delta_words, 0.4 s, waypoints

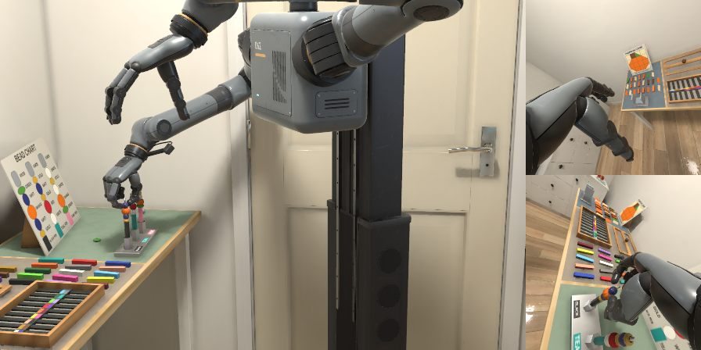R -379 510 1790, -2 100 -6, -64 -6 -77, 11, tips 17 27 108, 26 65 109, 6 44 71, -13 41 64. L -192 169 1155, -6 100 -1, 92 6 38, 96, tips 17 13 122, 29 -106 123, 6 -107 125, -18 -107 121. Base. Camera 639, -1 23 97, 100 2 0

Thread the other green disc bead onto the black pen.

R left 14 up 38 away 13 open 6t500496500i500505500m500500503r500500503 L right 0 tipaway 0 B500500500
